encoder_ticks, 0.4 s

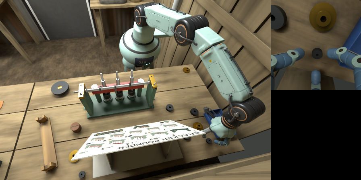R joints -15 60 43 -2 64 -65, 663 179 60, 8 2 -100, 16 99 4, 44, tips 0 -31 146, 26 15 147, -26 15 146. Torso joints 238. Base. Camera 756 -238 685, -55 14 -82, 19 98 4
1883,2726,2532,2021,2776,1305,44,0,-31,146,26,15,147,-26,15,146,238,0,0,2048

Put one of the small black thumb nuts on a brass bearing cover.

1879,2789,2438,2021,2796,1312,44,0,-31,146,26,15,147,-26,15,146,238,0,0,2048
